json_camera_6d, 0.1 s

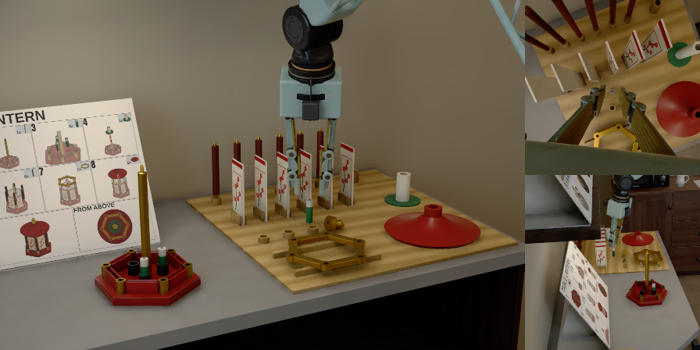R 97 14 1790, 1 87 50, 100 3 -7, 36. Camera 675, 0 -95 -31
{"arm": {"position": [0.097, 0.014, 1.790], "rotation": [0.073, -0.497, 0.865, 0.997, 0.025, -0.069], "gripper": 0.036}}

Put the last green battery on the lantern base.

{"arm": {"position": [0.097, 0.014, 1.789], "rotation": [0.072, -0.505, 0.860, 0.997, 0.021, -0.071], "gripper": 0.036}}
